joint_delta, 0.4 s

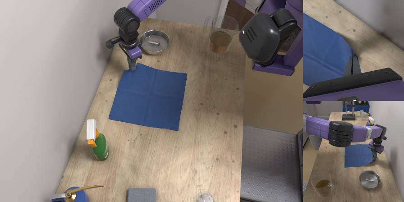R joints 41 97 -111 92 96 -69 3, 860 -8 55, 0 0 -100, 72 -70 0, 2. Torso joints 481. Camera 608 677 950, 12 -50 -86, -98 -22 -1

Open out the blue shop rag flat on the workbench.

R495481490495482509505503
